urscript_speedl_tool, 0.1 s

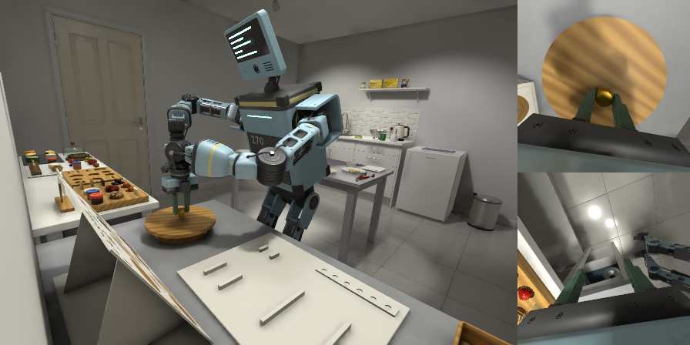R -382 299 1178, 1 100 1, 78 -1 62, 70. L -256 353 804, 0 100 0, 76 0 65, 31. Base. Camera 1237, 1 25 97, 100 -5 0

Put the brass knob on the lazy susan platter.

speedl(in_tool([0.000, 0.000, 0.000, 0.00, 0.00, 0.00]), a=5) # right
rq_move(93) # right
speedl(in_tool([0.001, 0.002, 0.006, 0.00, 0.01, 1.98]), a=5) # left
rq_move(207) # left
set_base([0.000, 0.000, 0.00])
